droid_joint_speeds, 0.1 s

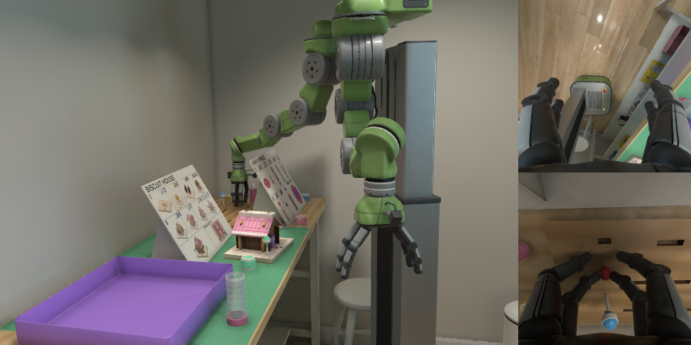R joints 57 30 30 18 152 93 24, 372 -654 45, 0 0 -100, 33 94 0, 33, tips 18 -25 147, 18 25 146, -18 15 149, -18 -14 149. L joints 80 -43 73 79 126 140 -134, 132 492 157, 0 0 -100, 100 1 0, 126, tips 18 74 147, 18 -74 147, -18 -74 147, -18 74 147. Torso joints 807. Base. Camera 428 1319 496, -7 -98 -16, -100 8 -3

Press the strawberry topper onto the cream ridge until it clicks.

[-0.01, -0.24, 0.39, 0.08, -0.12, 0.30, -0.11, 0.73, 0.000, 0.000, 0.000, 0.000, 0.000, 0.000, 0.000, 0.000, 0.000, 0.000, 0.000, 0.000, 0.01, 0.01, 0.00, -0.01, 0.00, 0.00, 0.00, 0.00, 0.000, 0.000, 0.000, 0.000, 0.000, 0.000, 0.000, 0.000, 0.000, 0.000, 0.000, 0.000, 0.000, 0.000, 0.000, 0.00]
